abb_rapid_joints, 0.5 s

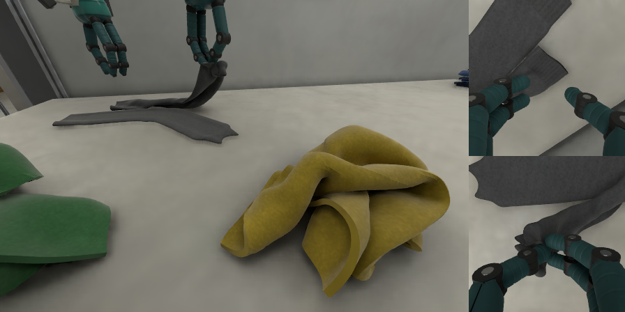R joints 120 21 -71 52 90 -97 10, 591 49 913, 1 -2 -100, 68 74 -1, 0, tips 0 -4 141, 12 6 144, -12 6 144. L joints 105 59 -64 60 -92 96 82, 650 303 897, 1 0 -100, 54 84 0, 38, tips 0 29 145, 12 -27 147, -12 -27 147. Torso joints 386. Base. Head 0 32. Camera 185 0 932, 85 0 -53, 0 -100 0
T_ROB_R: MoveAbsJ [120.3,21.3,-70.5,52.4,89.7,-96.6,9.6], vmax, fine, tool0;
T_ROB_R: g_MoveTo 0.0;
T_ROB_R: Set_thumb [0.0,-4.4,141.2];
T_ROB_R: Set_index [11.5,6.3,143.6];
T_ROB_R: Set_middle [-11.5,6.1,143.8];
T_ROB_L: MoveAbsJ [105.2,59.2,-64.2,59.9,-91.8,95.6,81.8], vmax, fine, tool0;
T_ROB_L: g_MoveTo 38.1;
T_ROB_L: Set_thumb [0.0,28.5,145.4];
T_ROB_L: Set_index [11.5,-26.5,147.0];
T_ROB_L: Set_middle [-11.5,-26.8,147.2];
Set_torso [386.3];
Set_base [0.0,0.0,0.0];
Set_head [-0.1,32.1];

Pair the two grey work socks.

T_ROB_R: g_MoveTo 0.5;
T_ROB_R: Set_thumb [0.0,16.3,128.0];
T_ROB_R: Set_index [11.5,-11.5,134.4];
T_ROB_R: Set_middle [-11.5,-10.9,135.1];
T_ROB_L: MoveAbsJ [104.0,59.0,-64.6,60.6,-92.0,94.7,64.8], vmax, fine, tool0;
T_ROB_L: g_MoveTo 51.2;
T_ROB_L: Set_thumb [0.0,34.6,145.2];
T_ROB_L: Set_index [11.5,-33.8,146.8];
T_ROB_L: Set_middle [-11.5,-33.9,146.9];
Set_base [-0.1,0.0,0.0];
